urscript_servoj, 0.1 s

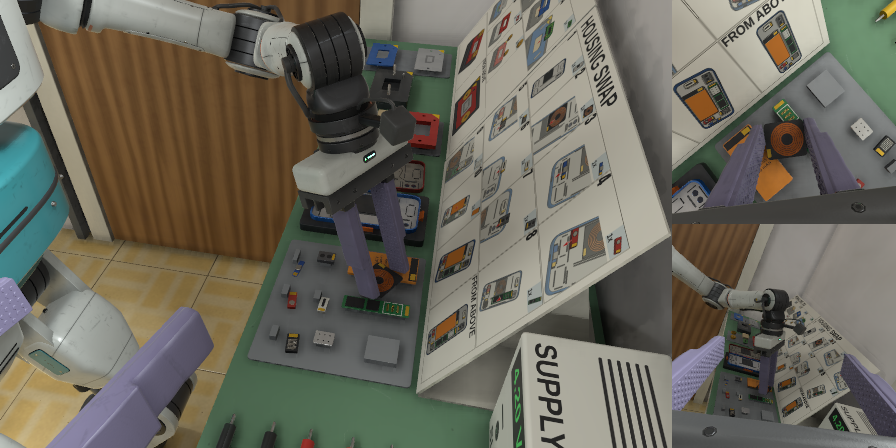R joints 15 49 19 115 -52 76 -59, 402 -205 303, 24 97 -7, 93 -21 29, 128. L joints 62 29 -55 102 -122 96 27, 529 95 51, 29 -18 -94, -53 -85 0, 43. Torso joints 280. Camera 564 -354 533, -15 73 -67, 98 20 0
servoj([0.2681, 0.8469, 0.3269, 2.0107, -0.9148, 1.3276, -1.0214]) # right
rq_move(0) # right
servoj([1.0778, 0.5006, -0.9619, 1.7762, -2.1224, 1.6671, 0.4659]) # left
rq_move(168) # left
set_torso([0.280])

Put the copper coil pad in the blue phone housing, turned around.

servoj([1.0686, 0.5078, -0.9583, 1.8084, -2.1704, 1.7138, 0.6345]) # left
rq_move(175) # left
